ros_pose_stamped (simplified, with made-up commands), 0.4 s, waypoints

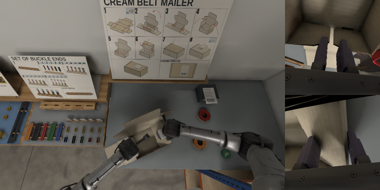R 263 -141 74, -3 13 -99, 27 -95 -14, 51. L 207 53 84, 1 -1 -100, -96 -27 0, 20. Base. Head -8 69. Camera 215 -8 886, 36 -5 -93, -14 -99 0
right_pose: {position: {x: 0.2627, y: -0.1409, z: 0.0741}, orientation: {x: -0.988, y: -0.137, z: 0.008, w: 0.067}}
right_gripper: {position: 0.0511}
left_pose: {position: {x: 0.2072, y: 0.0533, z: 0.0840}, orientation: {x: 0.796, y: -0.605, z: 0.005, w: 0.002}}
left_gripper: {position: 0.0197}
base: {forward: 0.0000, left: 0.0000, turn_left: 0.000}
head: {pan: -0.140, tilt: 1.200}

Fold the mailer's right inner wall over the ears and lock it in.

right_pose: {position: {x: 0.2662, y: -0.1524, z: 0.0356}, orientation: {x: -0.986, y: -0.137, z: -0.013, w: -0.100}}
right_gripper: {position: 0.0244}
left_pose: {position: {x: 0.2075, y: 0.0555, z: 0.0788}, orientation: {x: 0.796, y: -0.605, z: 0.003, w: 0.000}}
left_gripper: {position: 0.0204}
base: {forward: 0.0000, left: 0.0001, turn_left: 0.000}
